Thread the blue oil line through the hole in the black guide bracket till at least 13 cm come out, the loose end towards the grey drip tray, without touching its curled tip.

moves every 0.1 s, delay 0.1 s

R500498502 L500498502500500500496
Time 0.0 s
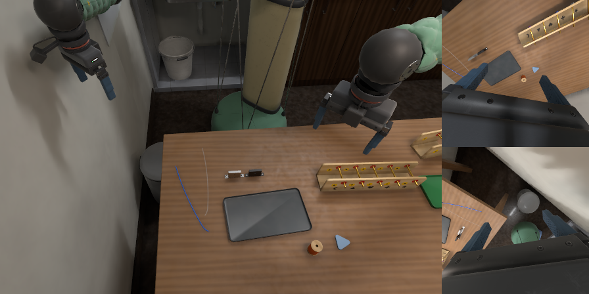C553 R416625394500600500421500562110e403607515 L568621346500600500578500438110e676571413

L496501501500502500500
L489504499500506500485
L477511496500513500500
L465518492500521500488
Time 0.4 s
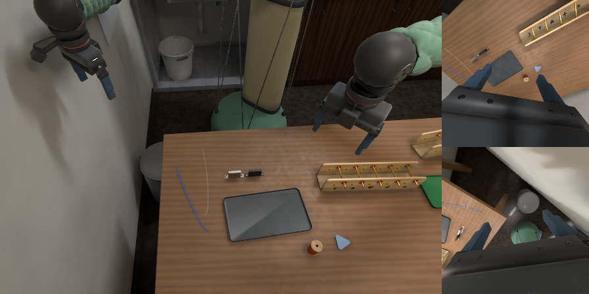C553 R416624394500600500421500562110e403607515 L565622345500600500575500433095e674573412

L455524490500526500500
L450526489499529500489
L449526488499529500500
L450526489499529500488
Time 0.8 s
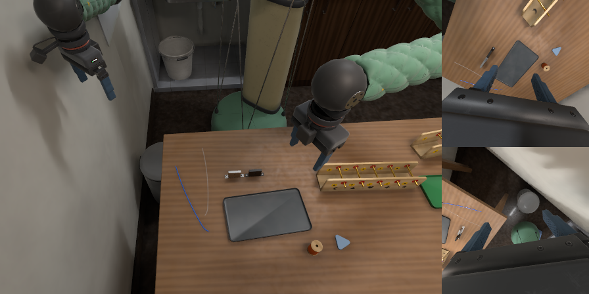C553 R416625394500600500421500562110e403607515 L547633340500600501546500411072e659586406

L450526489499529500500
L450525489499530500492
L450526489499530500500
L451526489499529501492
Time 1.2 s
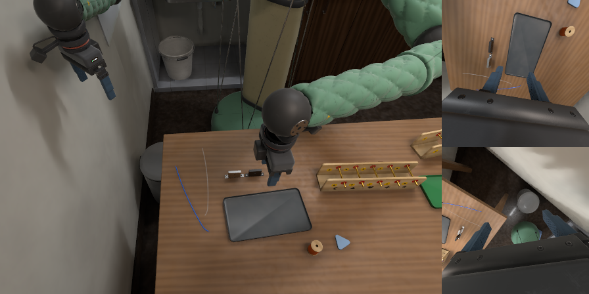C553 R416624394500600500421500562110e403607515 L526644336501600500505500400052e638596400

L449527488500529501500
L450526488500529500491
L450526488499529500500
L450526488499530501492
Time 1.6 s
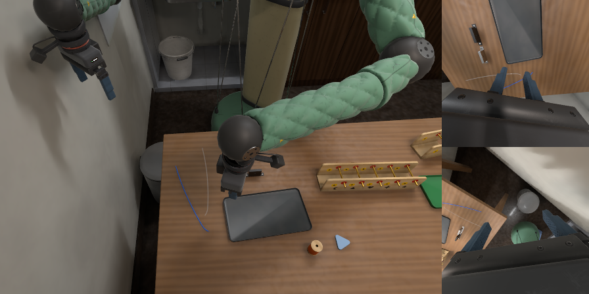C553 R416625394500600500421500562110e403607515 L505656330501600501464501407035e618601396

L454527489499529501500
L457530490499529501500
L465536492499527500500e445505501
L475540495499524500500e453506503
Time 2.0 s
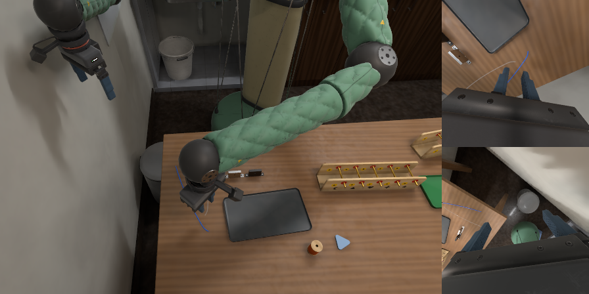C553 R416624394500600500421500562110e403607515 L486669326500600501429501429027e596604394

L487537497499518501500
L495531500499513501500
L501521501499508501500
L501510501499504500500
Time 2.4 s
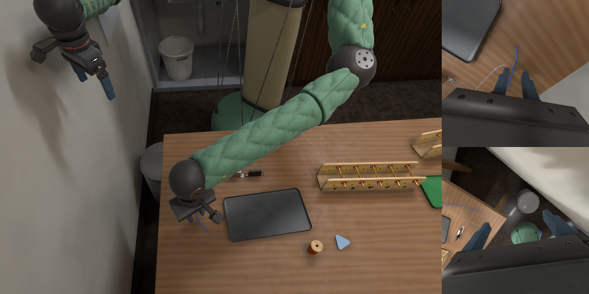C553 R416625394500600500421500562110e403607515 L481684325500600501415501448027e586607396

hold
hold
L500498502500500500500
hold
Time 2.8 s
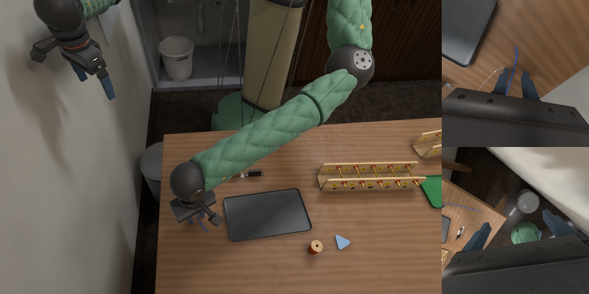C553 R415624394500600500421500562110e403607515 L481686325500600500413500450027e585607396

hold
L501498501
hold
L501497502
L501496502
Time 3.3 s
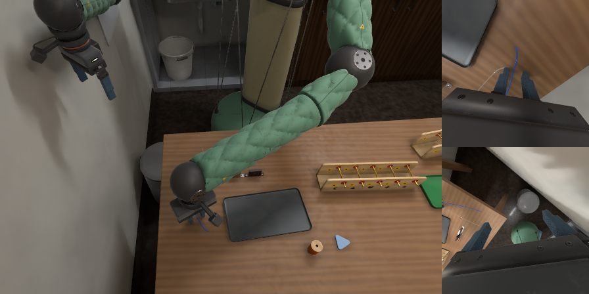C553 R416624394500600500421500562110e403607515 L481686325500600500413500450027e585607396

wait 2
L500498502
L500498502500500500497
L500499502
L501500501
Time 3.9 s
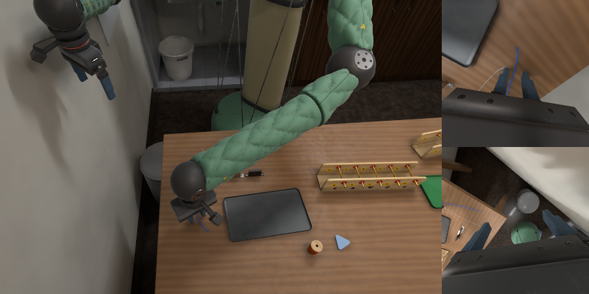C553 R416624394500600500421500562110e403607515 L482685325500600500413500450027e586607396

L501501501499501500497
L502501501
L501502502500500500497
L501502501
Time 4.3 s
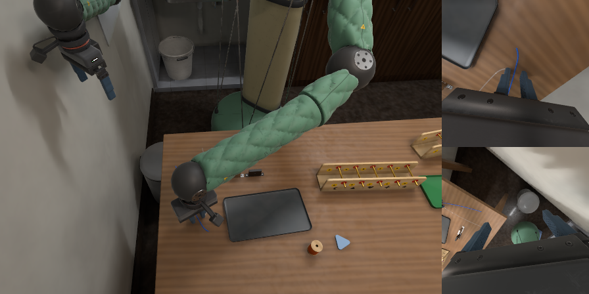C553 R416624394500600500421500562110e403607515 L482686325500600500413500451021e586608397

L500503502500500500496
L500503501
L500503502
L500503501
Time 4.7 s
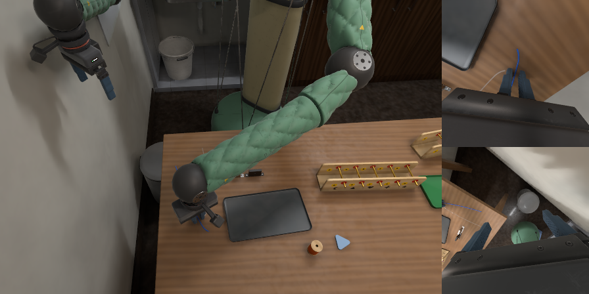C553 R416624394500600500421500562110e403607515 L482688325500600500413500451014e585609397

L500498502
hold
L500498501
hold
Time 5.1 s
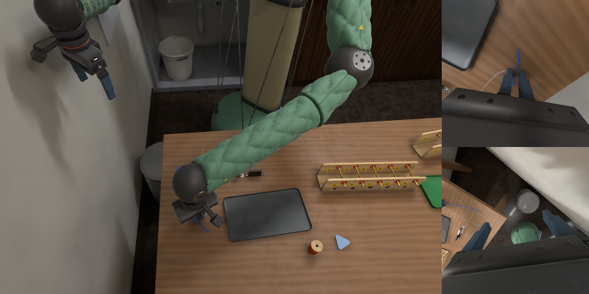C553 R416624394500600500421500562110e403607515 L482689325500600500413500451014e585609397

hold
hold
L500498501500500500497
hold
L500498501500500500497
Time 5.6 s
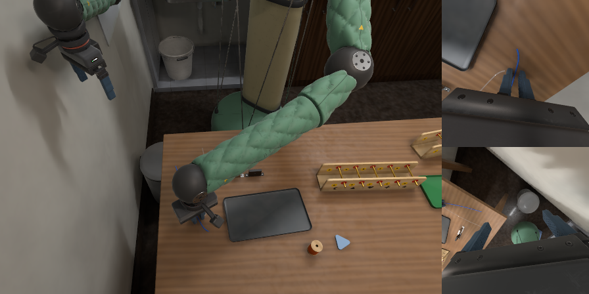C553 R416624394500600500421500562110e403607515 L482688325500600500413500451011e585609397

L500498501500500500497
hold
L500498502499500500497
hold
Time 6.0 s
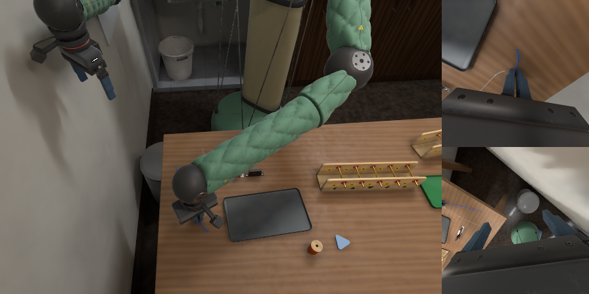C553 R416624394500600500421500562110e403607515 L482688325500600500413500451002e585609397

L501498502500500500500
hold
L500498501
L500498501500500500506
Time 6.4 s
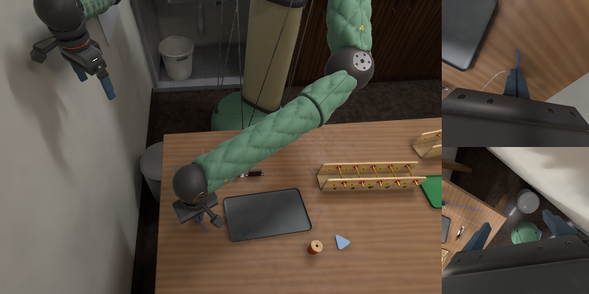C553 R416624394500600500421500562110e403607515 L482689325500600500413500451002e585609397

hold
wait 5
L499498502
hold
hold
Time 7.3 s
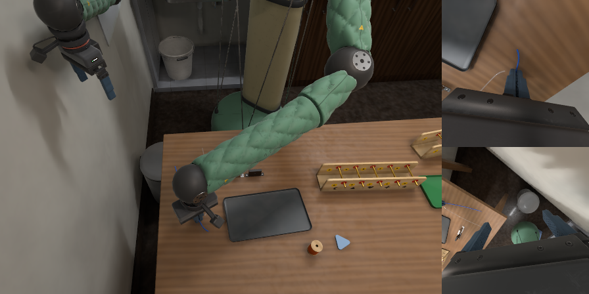C553 R416624394500600500421500562110e403607515 L482689325500600500413500451002e585609397

hold
L500491502
L501482504
L504468506
L508460511500501500500
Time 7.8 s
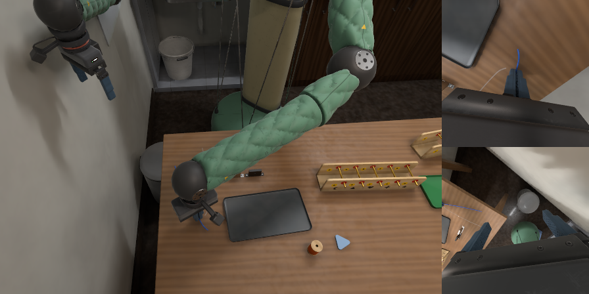C553 R416625394500600500421500562110e403607515 L483684326500600500413500451002e587608397

L516462521500504500500
L523471532500507500500
L529484539501509500500
L530493542501510500500
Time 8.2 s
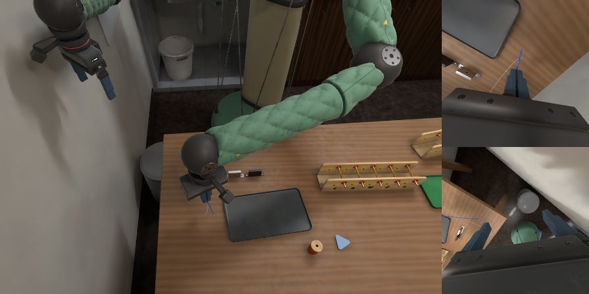C553 R416624394500600500421500562110e403607515 L490671335500600499410499457002e600605395

L531499544501510500500e536500506
L531499544501510500500e536497506
R499499502 L532499544501510500500
L532499544501510500500
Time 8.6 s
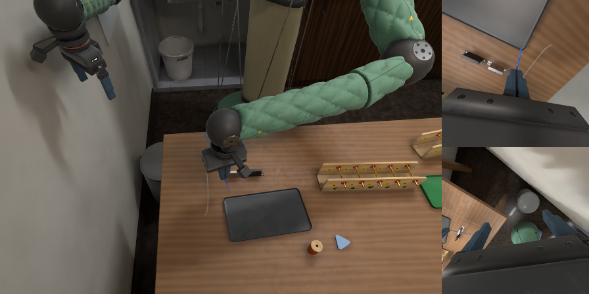C553 R416624394500600500421500562110e403607515 L503670352500600500405500470002e620603397

L532500544500510500500
L532500543500510499500
L531502542501511499500
L530506539501511500500
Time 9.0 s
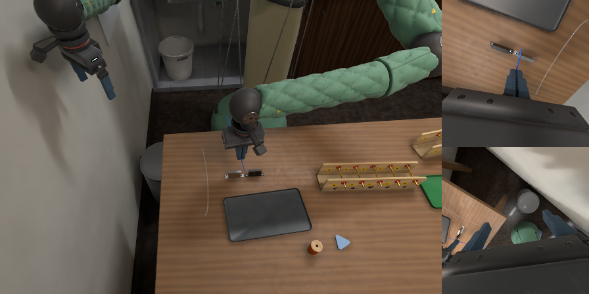C553 R416624395500600500421500562110e403607515 L517670369500600499401500484002e637600401

L523515526501508500500
L516523514
R500499501 L508523503
L503516498500501500500
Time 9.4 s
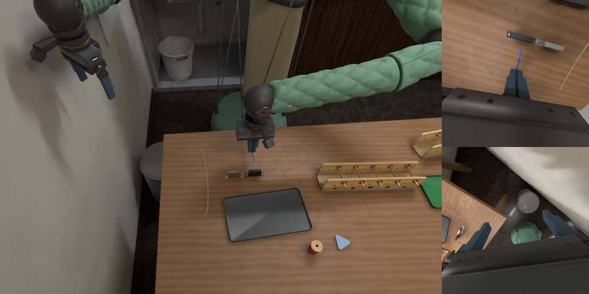C553 R415624395500600500421500562110e403607515 L526678378500600500400500493002e647599405

L500509497
L500503499
L500500501
hold
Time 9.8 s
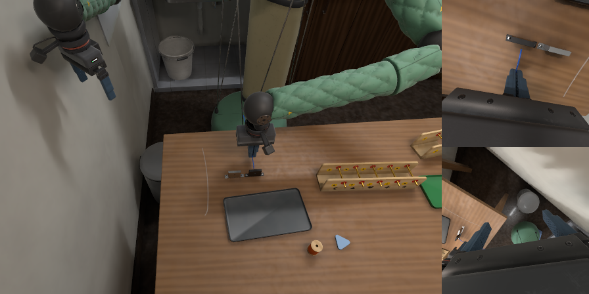C553 R416625394500600500421500562110e403607515 L526682376500600500400500494002e647600406

hold
hold
hold
L500498501
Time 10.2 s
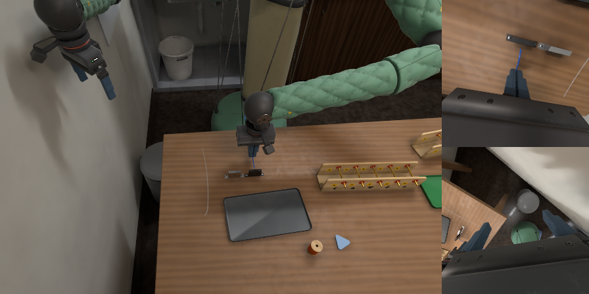C553 R416625394500600500421500562110e403607515 L526682377500600500400500494002e647600406

hold
hold
hold
hold
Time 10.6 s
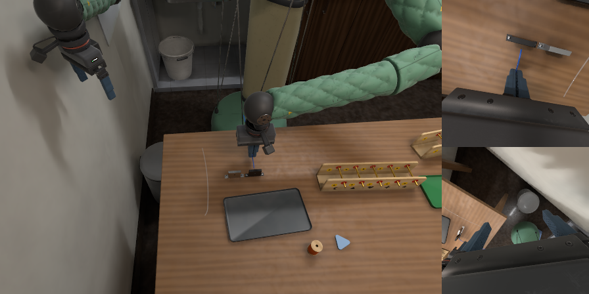C553 R416624394500600500421500562110e403607515 L526682377500600500400500494002e647600406

L500498500
L501499498
L501499498
L501498499
L500498500
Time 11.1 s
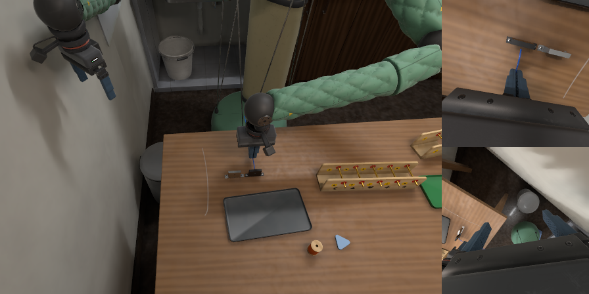C553 R416625394500600500421500562110e403607515 L526682376500600500400500494002e647600406

L500498500
hold
hold
hold
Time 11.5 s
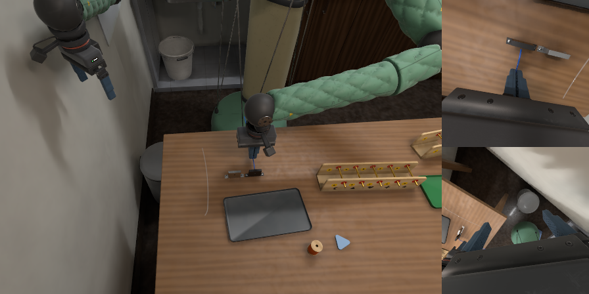C553 R416625394500600500421500562110e403607515 L526682375500600500400500494002e647600406

hold
L500498501
L500498500
L500498499
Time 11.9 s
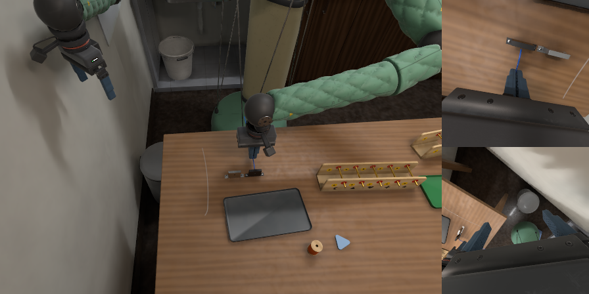C553 R416625394500600500421500562110e403607515 L526682375500600500400500494002e647600406

L500498499
L500499499
L500499499
L500500500
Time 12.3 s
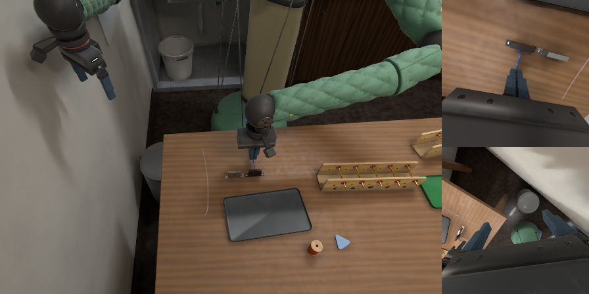C553 R416625394500600500421500562110e403607515 L526682374500600500400500494002e646600405

L500501500
L501502500499500500500
L501501499
L501501499498500500500
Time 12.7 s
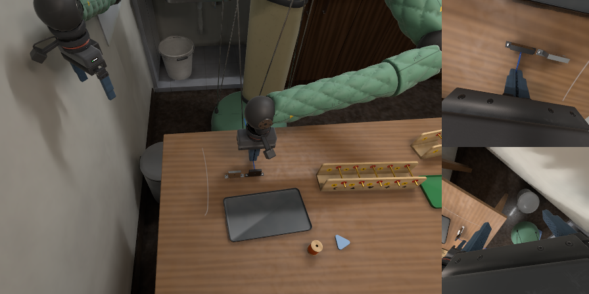C553 R416625394500600500421500562110e403607515 L526683373500600500400500494002e646600406

L500502498
L501502497497500500500
L501500495496500500500
L501499495496500500500
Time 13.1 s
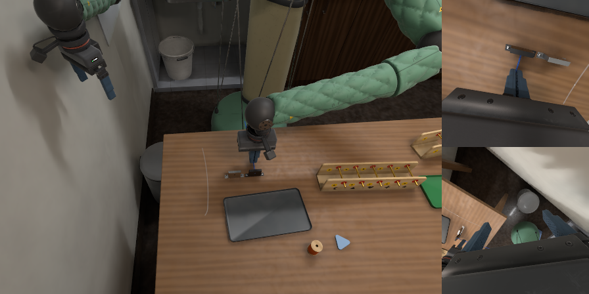C553 R416625394500600500421500562110e403607515 L527684372500600497400500494002e646601406

L500499496496499499500
L500499496497499499500
L500498496498500500500
L501498496
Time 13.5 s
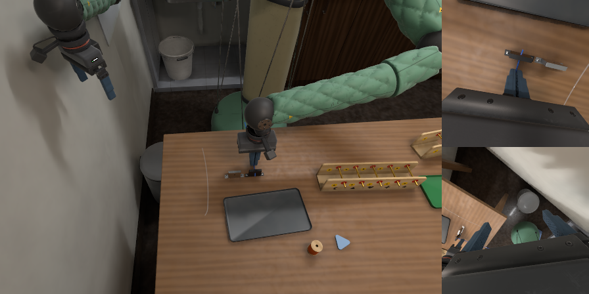C553 R416625394500600500421500562110e403607515 L527684370501600492400500493002e646601406

L501498496499500500500
L500498496
L500498496
L500498496
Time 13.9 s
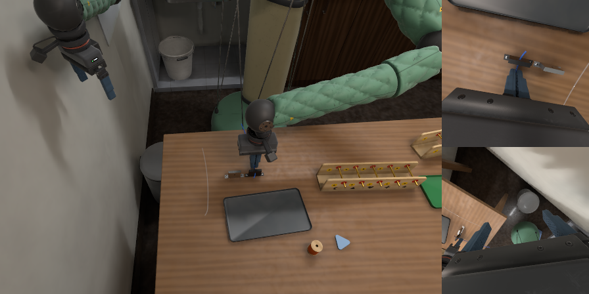C553 R416625394500600500421500562110e403607515 L527684367501600492400500494002e646601405

L501498496
L501498497
hold
hold
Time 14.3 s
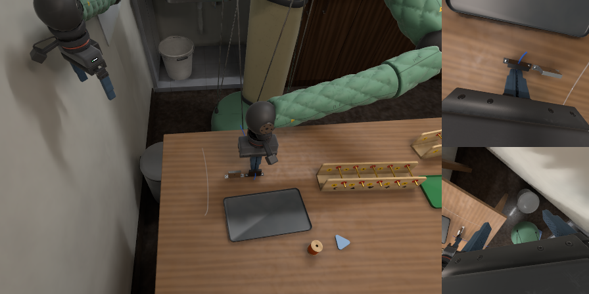C553 R416625394500600500421500562110e403607515 L527684366500600492400500494002e646600405

L500498501
hold
L500498501500500500512
hold
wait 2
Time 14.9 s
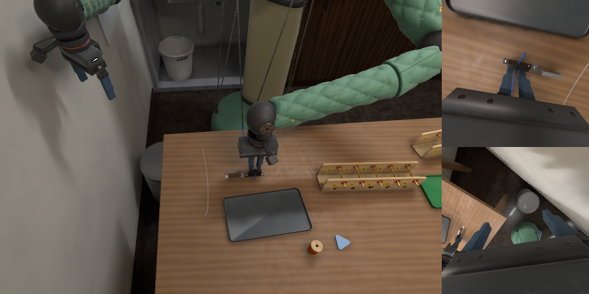C553 R416625394500600500421500562110e403607515 L527684366500600492400500494014e646600405

L499498505500500500530
L498499510
L497500520501500500500
L496501532502500500500
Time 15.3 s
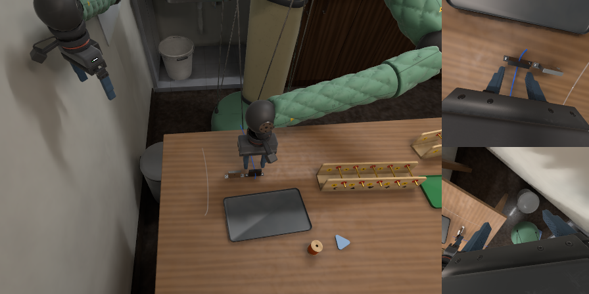C553 R416625394500600500421500562110e403607515 L527685368500600492400500494044e646601405

L495502541503500500500
L494503545503500500500
L493503546503500500500
L494503544503500500500
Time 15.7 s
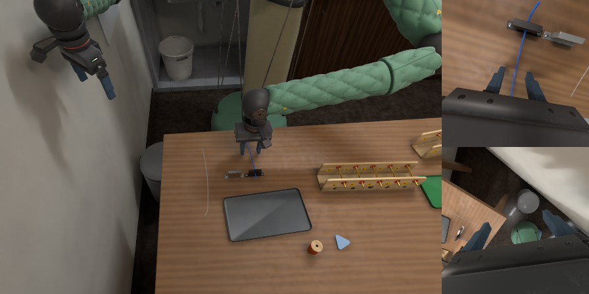C553 R416624394500600500421500562110e403607515 L525686384500600496400500494044e647603407

L494502539503500500500
L495501531
L497500521502500500500
L499499513
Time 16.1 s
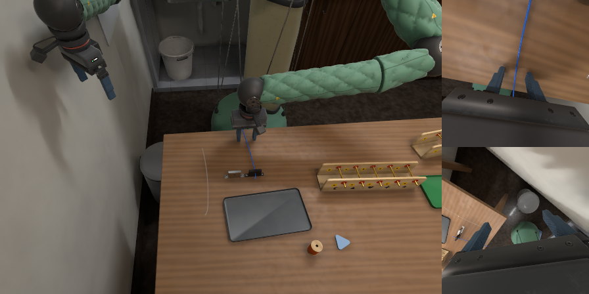C553 R416625394500600500421500562110e403607515 L523687398500600499400500494044e646606409

L499499506
hold
hold
hold
L500499501500496500497
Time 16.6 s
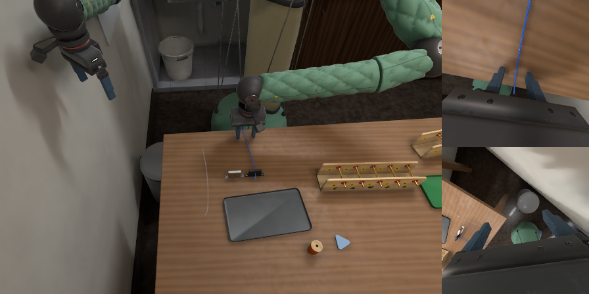C553 R416625394500600500421500562110e403607515 L523688400500600500400500494044e646607409

L499499501500493500497
L499500501500491500497
L498500501500492500500
L499500501500495500497
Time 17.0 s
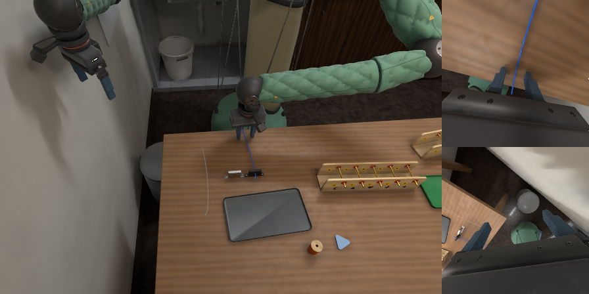C553 R416625394500600500421500562110e403607515 L522688400500600500401500484039e646608409

hold
L500498501499500500497
hold
L500498502500500500497
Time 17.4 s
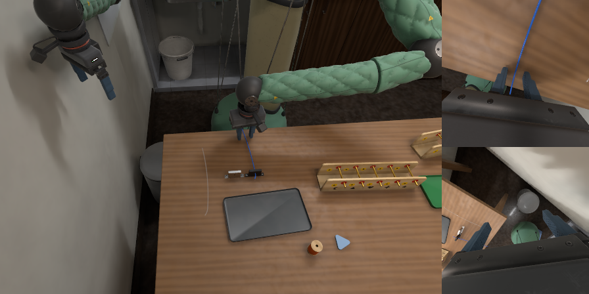C553 R416625394500600500421500562110e403607515 L522688400500600500402500481033e646608410

hold
L500499501500500500497
hold
L500499501500500500497
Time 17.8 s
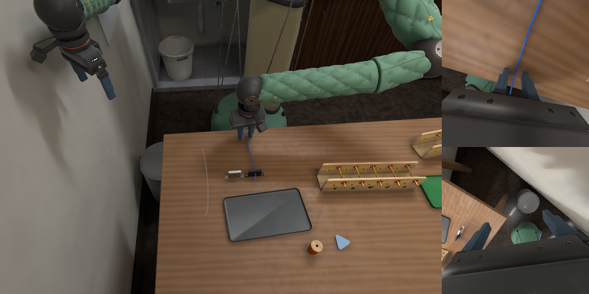C553 R416625394500600500421500562110e403607515 L522688400500600500402500481027e646608410

hold
L500498501500500500497
hold
L500498502499500500497
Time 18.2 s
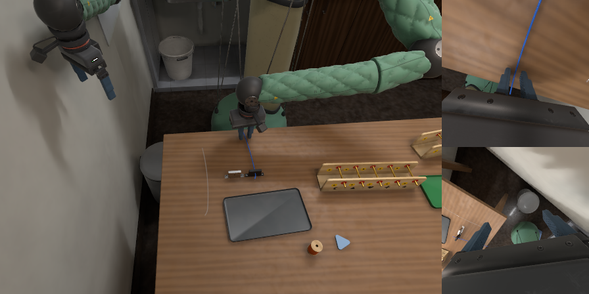C553 R416625394500600500421500562110e403607515 L522688400500600500402500481021e646608410

hold
L500499501500500500497
hold
L500498501500500500497
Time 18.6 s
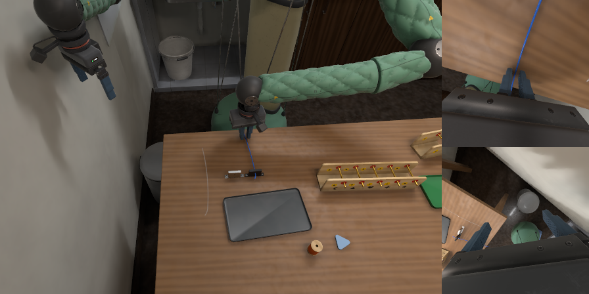C553 R416625394500600500421500562110e403607515 L522688400500600500402500481015e646608410

hold
L500498501500500500497
hold
L500499501500500500497
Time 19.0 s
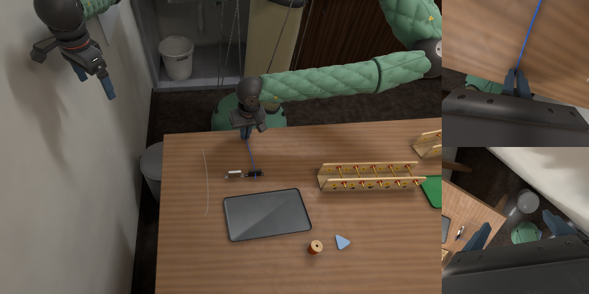C553 R416625394500600500421500562110e403607515 L522688400500600500402500481008e646608410

L500499502
hold
L500498501
L501498497499500500500
L501497492498501500500
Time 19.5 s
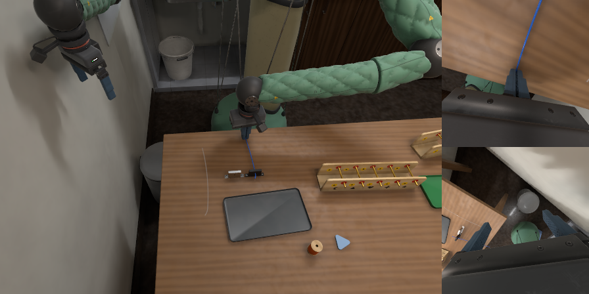C553 R416625394500600500421500562110e403607515 L522688400500600500402500481002e646608410

L502496485498502499500
L504495478497502499500
L505495473496502499500
L505495473496503500500
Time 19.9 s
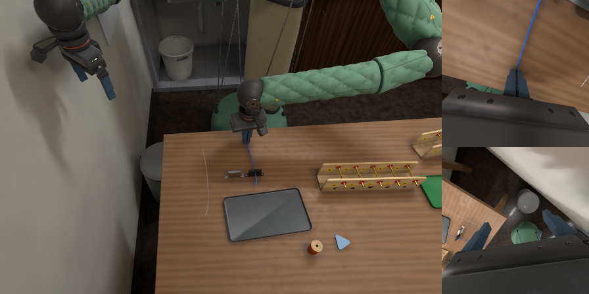C553 R416625394500600500421500562110e403607515 L523687394501600498401500483002e646607409

L505495472497503500500
L504494473498503500500e494493493
L504494472499503500500
L504495473499503500500
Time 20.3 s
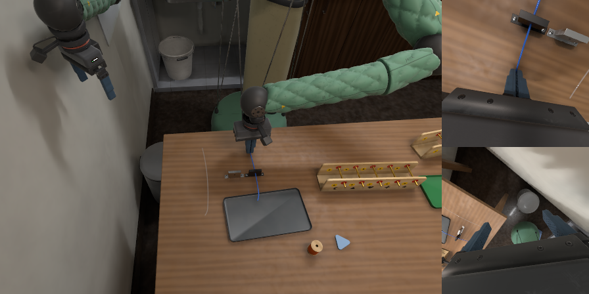C553 R416624394500600500421500562110e403607515 L525686382501600494401500487002e646603407

L504496475
L503495478499502500500
L503496485
L502497493
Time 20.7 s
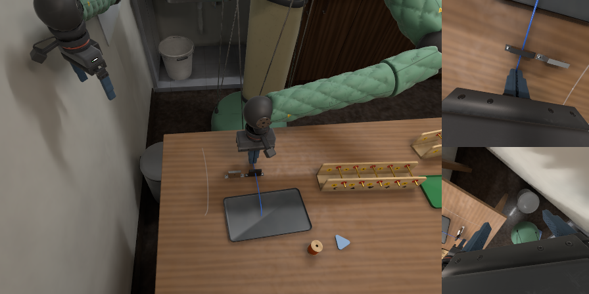C553 R416625394500600500421500562110e403607515 L526685371500600493400500491002e646601406

L501498498500500500500
hold
hold
hold
